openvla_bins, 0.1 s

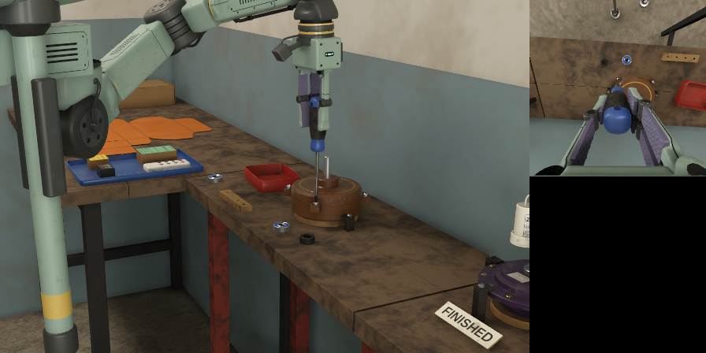R 96 -107 1295, 3 96 29, -48 -24 85, 31. Base. Camera 1282, 0 -96 -28

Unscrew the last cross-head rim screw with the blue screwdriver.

128 128 128 128 85 115 46 128 128 128
